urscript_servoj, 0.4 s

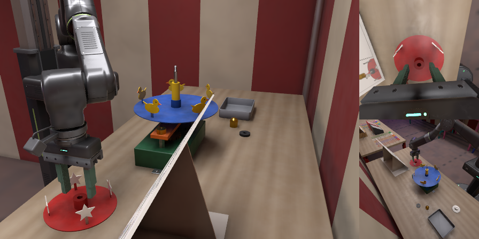R joints 43 74 45 0 62 -141, 526 -519 46, 0 0 -100, -99 -15 0, 52. Torso joints 498. Base. Camera 959 -911 426, -40 83 -38, 90 43 -1
servoj([0.7444, 1.2862, 0.7801, -0.0015, 1.0738, -2.4682])
rq_move(134)
set_torso([0.498])
set_base([0.000, 0.000, 0.0000])

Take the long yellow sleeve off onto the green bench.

servoj([0.6917, 1.1382, 0.9142, -0.0017, 1.0874, -2.4243])
rq_move(148)
